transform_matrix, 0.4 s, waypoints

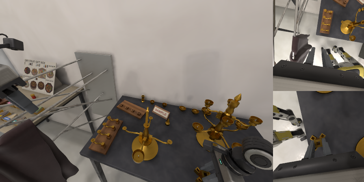R 299 -259 72, 8 29 -95, 97 -26 0, 24. L 335 300 371, 19 -7 -98, -34 -94 0, 24. Base. Head 1 33. Camera 129 2 559, 84 2 -54, 2 -100 0
right matrix: 0.250 0.965 0.076 0.299 0.920 -0.262 0.292 -0.259 0.301 -0.003 -0.954 0.072; gripper: 0.024
left matrix: 0.922 -0.335 0.191 0.335 -0.329 -0.942 -0.067 0.300 0.202 -0.001 -0.979 0.371; gripper: 0.024
base: 0.000 0.000 0.000
head: 0.024 0.572

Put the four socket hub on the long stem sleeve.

right matrix: 0.259 0.963 0.078 0.352 0.918 -0.271 0.291 -0.187 0.301 -0.003 -0.954 0.193; gripper: 0.000
head: 0.022 0.572
